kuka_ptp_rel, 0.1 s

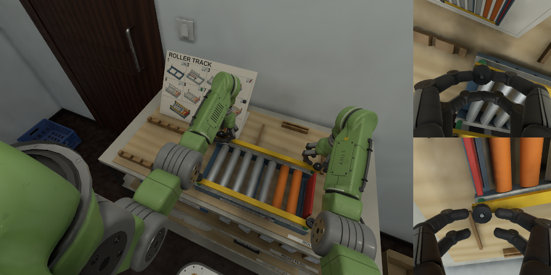R joints -1 24 29 57 130 133 52, 628 -192 974, 8 -2 -100, 18 98 0, 38, tips 18 -27 131, 18 27 131, -18 27 131, -18 -27 131. L joints -1 17 54 29 132 133 -120, 591 184 972, -8 -3 -100, 32 -95 0, 21, tips 19 18 130, 18 -19 130, -18 -5 130, -18 5 130. Torso joints 795. Base. Head 24 52. Camera 104 30 1635, 56 25 -79, 41 -91 0

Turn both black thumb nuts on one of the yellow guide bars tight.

R: GRIP(35.4)
R: SET_thumb({thumb_x 0.0, thumb_y 2.0, thumb_z 0.0})
R: SET_index({index_x 0.0, index_y -2.9, index_z -0.1})
R: SET_middle({middle_x 0.0, middle_y -2.7, middle_z -0.2})
R: SET_ring({ring_x 0.0, ring_y 3.1, ring_z 0.1})
L: GRIP(6.4)
